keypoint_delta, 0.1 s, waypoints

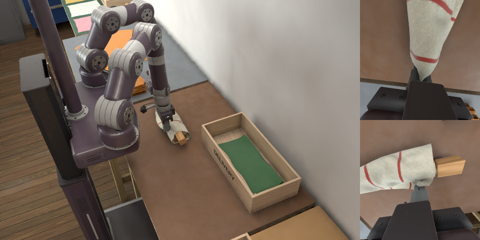R -128 1055 1142, 1 100 1, 34 1 -94, 2. L -168 1078 1371, 1 100 0, -94 1 -35, 9. Base. Camera 1923, -4 66 75, 100 6 0

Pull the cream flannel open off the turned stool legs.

R508484505498500493495499501 L499501500505499502496499499 B500500500
